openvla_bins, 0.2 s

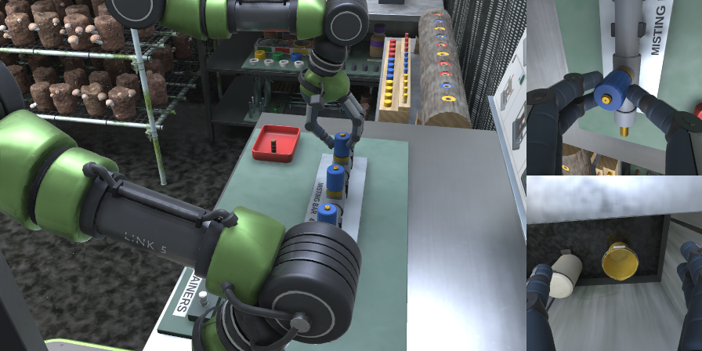R -20 261 548, 4 81 58, 98 9 -19, 126, tips 0 -75 146, 12 74 147, -12 74 147. L 148 -69 951, 33 83 45, -88 10 47, 23, tips 0 20 145, 12 -19 147, -12 -19 146. Base. Camera 617, -4 -81 -58

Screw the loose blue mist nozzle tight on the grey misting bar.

128 128 128 128 128 128 255 128 128 128 128 128 128 128 128 128 129 127 129 132 202 181 16 128 128 128 128 128 128 128 128 128 128 128 128
